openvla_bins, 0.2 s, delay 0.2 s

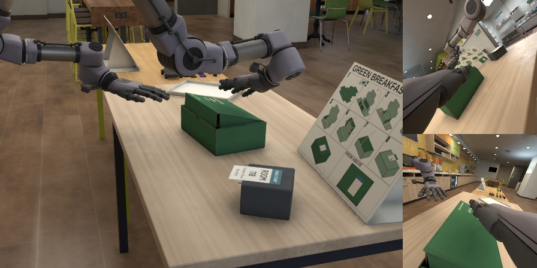R 91 -79 1408, -49 82 30, -30 -48 82, 28, tips 55 104 74, 30 140 101, 5 154 102, -20 145 98, -44 120 88. L -187 -57 1490, 43 89 16, -82 31 47, 29, tips 56 -104 74, 30 -143 97, 5 -153 102, -20 -145 98, -44 -122 85. Base. Camera 1345, 1 -94 -35

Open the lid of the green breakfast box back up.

128 128 128 128 128 128 76 128 128 128 128 128 128 128 128 128 128 128 128 128 128 128 128 128 128 128 128 128 77 128 128 128 128 128 128 128 128 128 128 128 128 128 128 128 128 128 128
